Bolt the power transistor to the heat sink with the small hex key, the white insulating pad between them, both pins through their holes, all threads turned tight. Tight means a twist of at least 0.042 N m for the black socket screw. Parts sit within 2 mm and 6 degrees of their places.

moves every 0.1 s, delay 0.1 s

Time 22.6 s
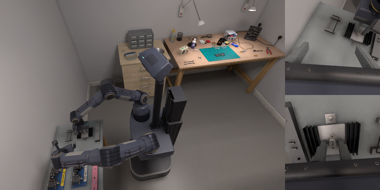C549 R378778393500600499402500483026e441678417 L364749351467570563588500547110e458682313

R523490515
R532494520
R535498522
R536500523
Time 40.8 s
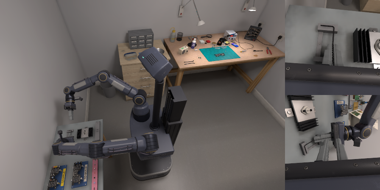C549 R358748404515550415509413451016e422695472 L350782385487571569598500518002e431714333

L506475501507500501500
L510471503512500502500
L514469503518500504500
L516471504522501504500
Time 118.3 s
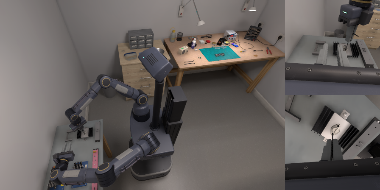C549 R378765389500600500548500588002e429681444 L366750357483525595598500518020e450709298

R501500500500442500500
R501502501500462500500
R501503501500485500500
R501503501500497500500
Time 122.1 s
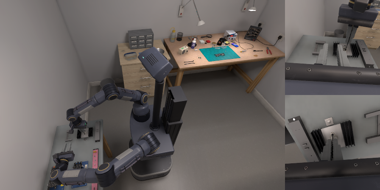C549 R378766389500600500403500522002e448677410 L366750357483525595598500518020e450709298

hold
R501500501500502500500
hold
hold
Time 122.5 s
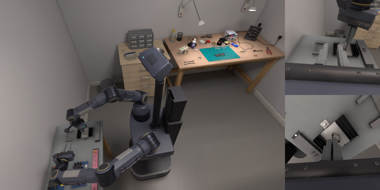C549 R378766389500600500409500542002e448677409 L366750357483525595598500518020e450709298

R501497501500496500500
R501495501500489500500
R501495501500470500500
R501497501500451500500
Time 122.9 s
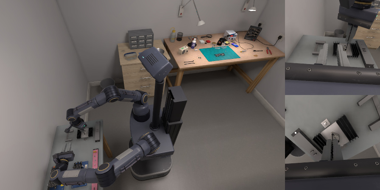C549 R378765389500600500403500525002e448677410 L366750357483525595598500518020e450709298

R500499501500440500500
R501499501500439500500
R501499501500438500500
R501499501500439499500
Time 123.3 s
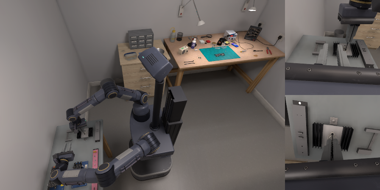C549 R378765389499600500418500443002e445674418 L366750357483525595598500518020e450709298

R501500502500438499500
R501499501500438500500
R501499501500437500500
R501499501500437500500
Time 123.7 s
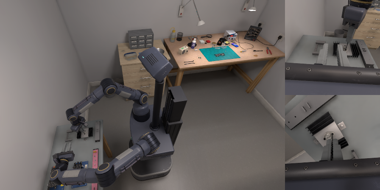C549 R378765389500600501491501400002e441674425 L366750357483525595598500518020e450709298

R500499501500438499500
R501499501500438500500
R501500501500438500500
R501500501500438500500
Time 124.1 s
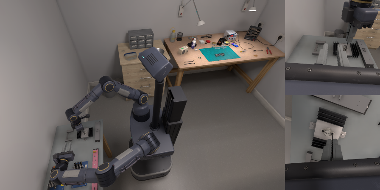C549 R378765389500600500571501429002e437675431 L366750357483525595598500518020e450709298

R501499501500438500500
R501499501500438500500
R501499501500437500500
R500500501500438500500
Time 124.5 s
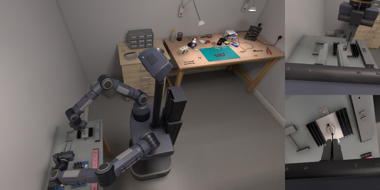C549 R378765389500600500600500509002e433677437 L366750357483525595598500518020e450709298

R500499501500437500500
R501499501500437500500
R501499500500438500500
R501500501500437500500
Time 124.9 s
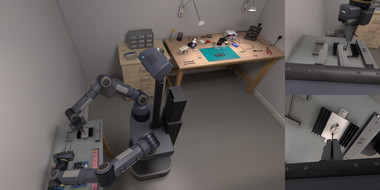C549 R378765389500600500556500583002e430680442 L366750357483525595598500518020e450709298

R501500501500438500500
R501500501500442500500
R501502500500461500500
R501503501500485500500
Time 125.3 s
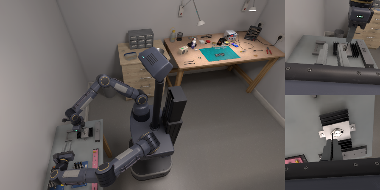C549 R378765389500600500485500599002e427683446 L366750357483525595598500518020e450709298

R501503500
R501502501
hold
hold
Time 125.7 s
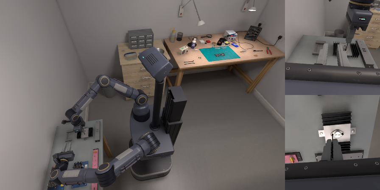C549 R378766389500600500483500598002e426683446 L366750357483525595598500518020e450709298

R501500501500525500500
R501500501500550500500
R501500501500563500500e509492485
R501500501500561500500
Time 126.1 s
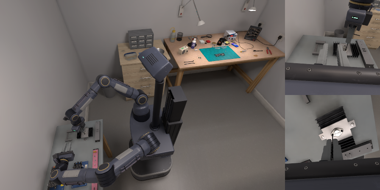C549 R378766389500600500537500593002e429681443 L366750357483525595598500518020e450709298

R501500501500552500500
R501500501500540500500
R501500501500527500500
R501500501500518500500
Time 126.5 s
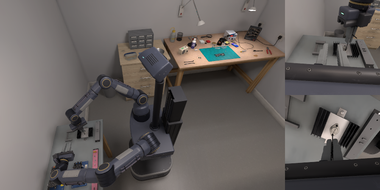C549 R378766389500600500583500556002e431679440 L366750357483525595598500518020e450709298

R501500500500512500500
R501500500500511500500
R501500501500511500500
R501500501500513500500
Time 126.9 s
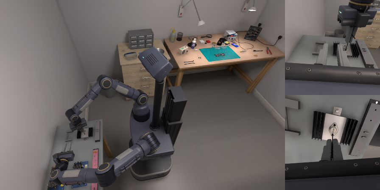C549 R378766389500600500591500541002e432678438 L366750357483525595598500518020e450709298

R501500501500520500500
R501500501500529500500
R501500501500534500500
R501500501500535500500
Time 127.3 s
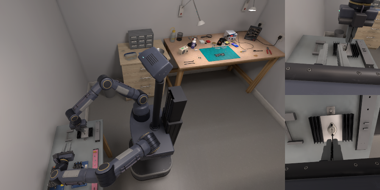C549 R378766389500600500600500506002e433677436 L366750357483525595598500518020e450709298

R501500500500534500500
R501500500500534500500
R501500500500535500500
R501500500500535501500
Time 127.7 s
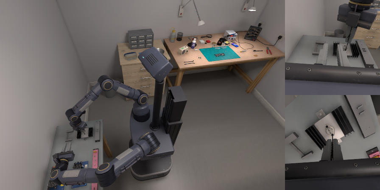C549 R378766389500600501591500459002e435676433 L366750357483525595598500518020e450709298

R501500501500535501500
R501500501499533500500
R501499501500495500500
hold
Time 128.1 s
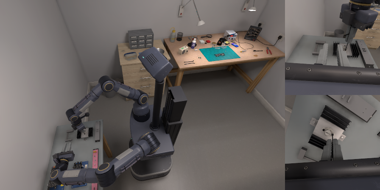C549 R378766389500600500574501433002e437676431 L366750357483525595598500518020e450709298

hold
hold
hold
R501500500499506500500
R500500500499513500500
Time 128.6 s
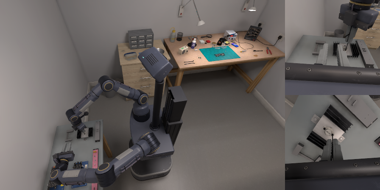C549 R378766389500600501581501441002e436676432 L366750357483525595598500518020e450709298

R500500500499515500500
R500500500499515500500
R501500500499513500500
R501500500500511500500
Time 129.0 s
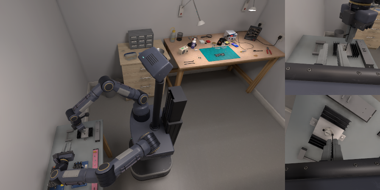C549 R378766389500600500567500425002e437676431 L366750357483525595598500518020e450709298

R501500500500507500500
hold
hold
R501499500499493500500 L501499502
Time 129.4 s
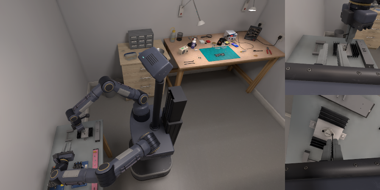C549 R378766389500600500561500421002e437675430 L366750357483525595598500518020e450709298

R501497500499486500500 L500500504
R501493501499488500500 L500501508
R500488501498498500500 L499502511
R496481501492518496500 L499502515
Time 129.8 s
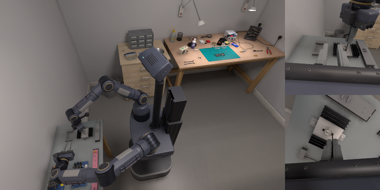C549 R378765389500600499571499429002e437675432 L365750359483525595598500518020e450709299

R490476501484534491500 L498503518
R484478502474536487500 L497505521
R480486502468527486500 L496505523
R478492502465517487500 L497505523
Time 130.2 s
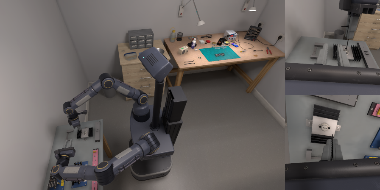C549 R373757389508596472536472411002e433676444 L364752366483525595598500518020e447710302

R478495502463512487500 L497505523
R478498503463508489500 L497505523
R479499503465505491500 L497505524
R484500503473503494500 L497505524
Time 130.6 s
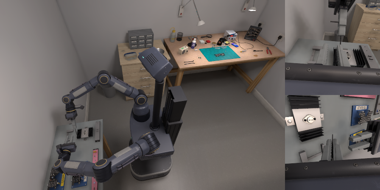C549 R364755390514568429514427433002e423689461 L362754375483525595598500518020e444711305

R490499502482502496500 L497506525
R496498501491501498500 L497505523
L497504520
L498503514
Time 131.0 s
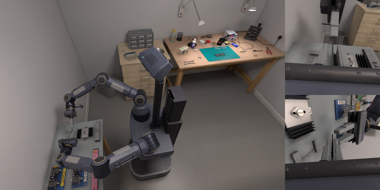C549 R360755391516550415509413451002e419696465 L361757385483525595598500518020e441712309

L499502509
L500500504
hold
hold
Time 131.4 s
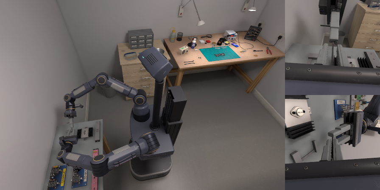C549 R360755391516550415509413451002e419696465 L360758388483525595598500518020e440713311

hold
hold
hold
R502500499
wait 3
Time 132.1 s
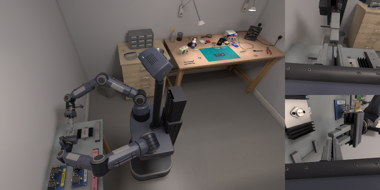C549 R360755390516550415509413451002e419696465 L360758388483525595598500518020e440713311

L501499500500500500480
R501499500
hold
hold
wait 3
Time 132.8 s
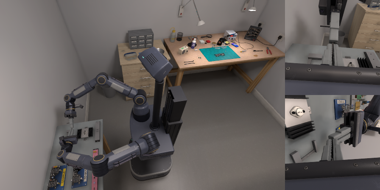C549 R360755390515550415509413451002e420695465 L360758388483525595598500518002e440713311

hold
R502499500500499500518
hold
hold
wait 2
